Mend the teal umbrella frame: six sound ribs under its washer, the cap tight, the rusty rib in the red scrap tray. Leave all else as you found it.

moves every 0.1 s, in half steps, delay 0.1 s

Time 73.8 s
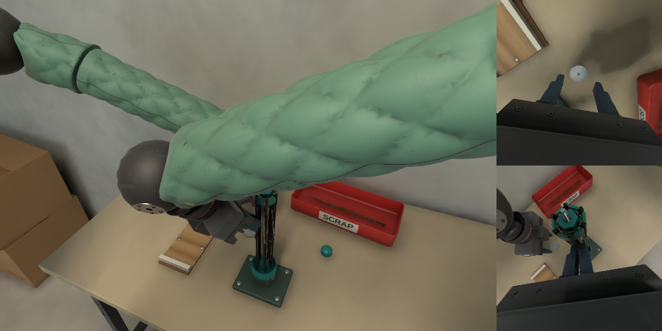C537 R504594336554577534553500416016e576495269 L502632374500600500590500543056e387527383

hold
R501500496 L500502498
R493488491 L500516498
R482476485 L498534498
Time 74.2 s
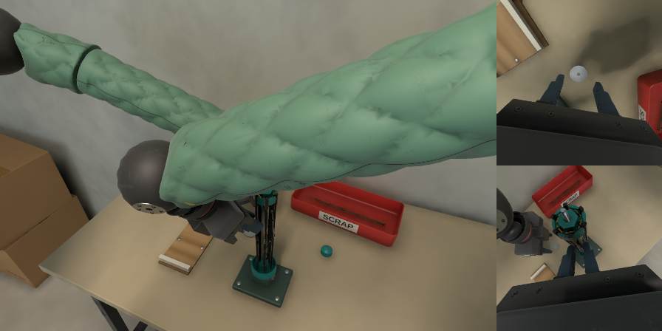C537 R504594336554577534554500416016e576495269 L503632374500600500590500543056e387527384

R476468484 L498540498
R478470484 L498536498
R488480490 L500530498
L500524498e507526507
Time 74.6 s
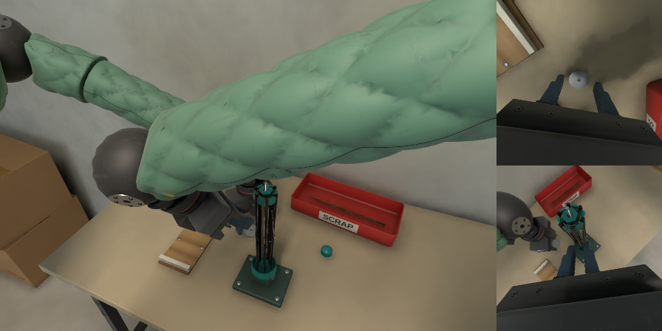C537 R500587333554577534554500416016e573492268 L502641374500600500590500543056e389532385

L500516498e503524507
hold
R501500496
L500500498500500500478
hold
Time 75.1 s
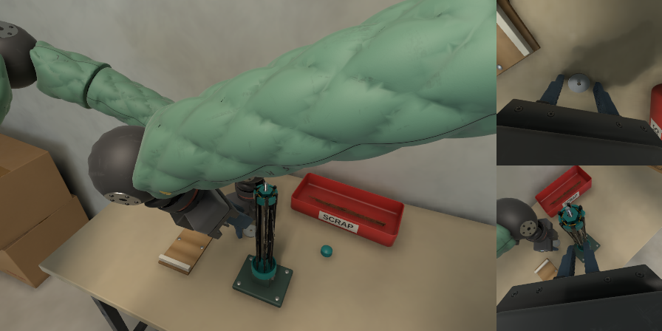C537 R500587333554577534554500416016e573491268 L502643374500600500590500543056e389535386

hold
hold
hold
hold
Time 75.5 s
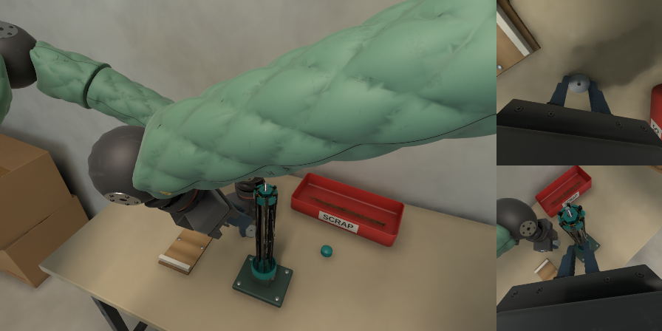C537 R500587333554577534554500416016e573491268 L502643374500600500590500543036e389535386

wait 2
R500486474 L500478498500500500490
R504476450498498500530 L498452498500500500490
R528478430488488502500e549492439 L498422500502500500490
R555494424477476506500e583512415 L499406504502504500500
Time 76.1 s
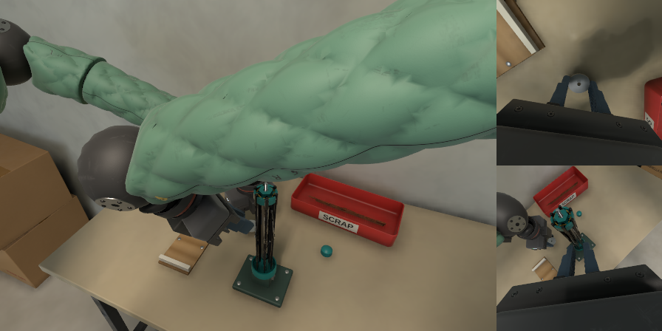C537 R501584327554577534555499416024e575490264 L502636374500600500590500544036e387533385

R582510435466466509500e610540399 L509396508500516500500
R595524455460458511500e619566394 L512396512500530500500
R598534486459450513500e611584405 L516396513500548500500
R595542512459444517500e596590421 L517390507500562500500
